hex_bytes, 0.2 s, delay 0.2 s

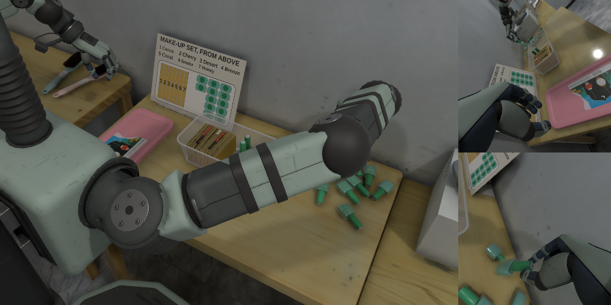R 263 670 742, -13 99 4, -5 -5 100, 4, tips 13 27 104, 13 50 105, 6 37 57, -8 34 51. L -343 620 906, 1 100 1, -99 1 12, 23, tips 12 -22 104, 18 -57 105, 4 -57 106, -11 -57 102. Base. Camera 795, -1 71 70, 100 1 0

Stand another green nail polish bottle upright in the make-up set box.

A1B8957BC7C76CD599FFF80080080080080080080080080080080D7F7800800800800800800B67800800800800800800800800800800800800800800800
